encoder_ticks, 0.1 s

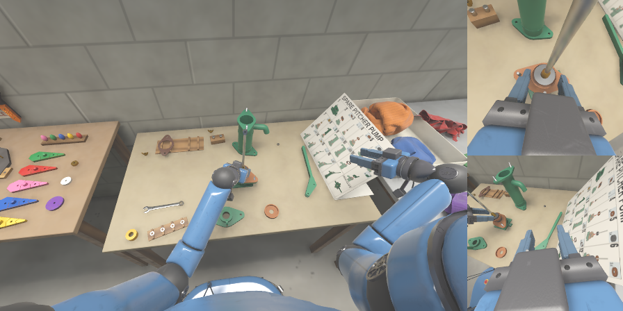R joints 59 20 112 63 -105 -51, 473 -495 270, 78 36 -50, 42 -91 0, 48. L joints -33 12 99 -2 -66 3, 572 -95 108, 61 -36 -71, -50 -86 0, 58. Torso joints 586. Base. Camera 106 -9 786, 63 -7 -78, -11 -99 0
2718,2273,3317,2764,852,1468,48,1672,2190,3175,2025,1293,2081,58,586,0,0,2048

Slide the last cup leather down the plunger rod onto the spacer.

2718,2273,3316,2764,852,1468,48,1668,2152,3239,2031,1264,2065,58,586,0,0,2048
